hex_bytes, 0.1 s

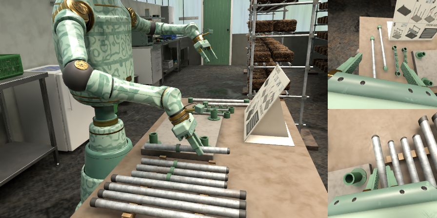R 106 413 826, 49 86 -13, -28 1 -96, 21. L 269 206 1578, 50 81 -31, -52 0 -85, 110. Base. Camera 483, -1 30 95, 100 4 0

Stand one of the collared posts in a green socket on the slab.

88D7677158418AD808FFB800800800800800800000800800800
